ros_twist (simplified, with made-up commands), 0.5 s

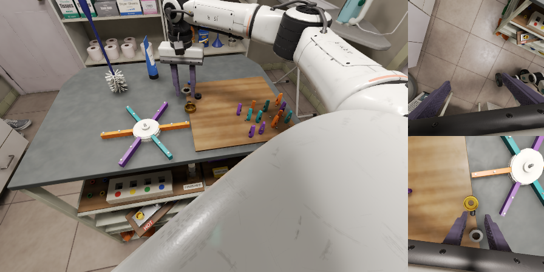R 570 -364 67, 0 1 -100, 74 67 0, 42. L 388 483 222, 0 0 -100, 0 -100 0, 128. Base. Head -42 50. Camera 127 -52 469, 47 -43 -77, -67 -74 0

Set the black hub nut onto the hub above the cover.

right_twist: {linear: {x: 0.009, y: -0.112, z: -0.034}, angular: {x: -0.02, y: 0.00, z: 0.55}}
right_gripper: {position: 0.042}
left_twist: {linear: {x: 0.000, y: 0.000, z: 0.000}, angular: {x: 0.00, y: 0.00, z: 0.00}}
left_gripper: {position: 0.128}
cmd_vel: {linear: {x: 0.000, y: 0.000}, angular: {z: 0.000}}
head: {pan: 0.00, tilt: 0.00}
